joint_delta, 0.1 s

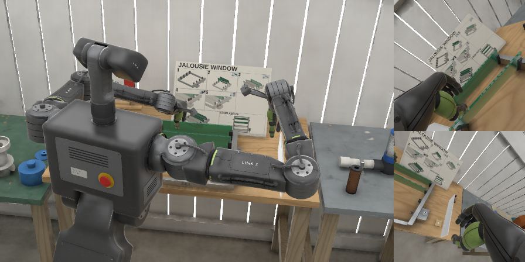R joints 115 88 -92 118 83 -77 31, 418 -393 301, 1 1 -100, 100 0 1, 25, tips 15 27 125, 21 67 125, 4 67 126, -12 67 122, -27 70 109. L joints 85 15 -97 94 32 -81 87, 576 6 150, 25 9 -96, -97 -1 -26, 29, tips 15 -25 124, 21 -69 126, 4 -69 125, -12 -69 122, -28 -71 109. Torso joints 444. Base. Camera -968 -630 1134, 80 29 -52, 36 -93 3

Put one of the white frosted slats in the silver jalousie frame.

R500500500499500499499501t500500500i501500501l500500500 L514613508552543568429501t500501500i500499500m500500500r500500500l500500500 B500500500
